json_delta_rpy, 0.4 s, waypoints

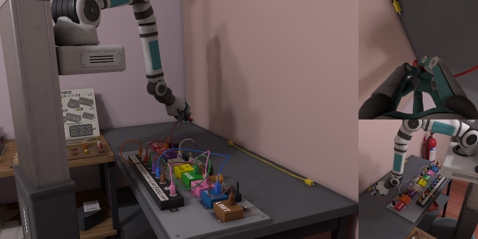R 638 246 132, 73 12 -67, -21 98 -5, 15, tips 0 11 131, 13 -4 147, -14 -19 85, -8 10 146, 15 8 111. Base. Camera -277 -1054 445, 54 82 -19, 83 -56 -4

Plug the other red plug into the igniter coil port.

{"arm": {"position": {"x": -24.1, "y": -2.3, "z": 24.2}, "rotation": {"roll": 16.2, "pitch": 2.1, "yaw": -25.0}, "grip": 0.08, "thumb": {"thumb_x": 0.0, "thumb_y": 7.5, "thumb_z": -8.5}, "index": {"index_x": -7.2, "index_y": 4.9, "index_z": -4.2}, "middle": {"middle_x": 1.0, "middle_y": 2.0, "middle_z": 8.2}, "ring": {"ring_x": 7.8, "ring_y": -6.2, "ring_z": -5.6}, "little": {"little_x": 4.5, "little_y": -1.4, "little_z": -8.0}}, "base": {"forward": -0.1, "left": 0.2, "turn_left": 0.0}}
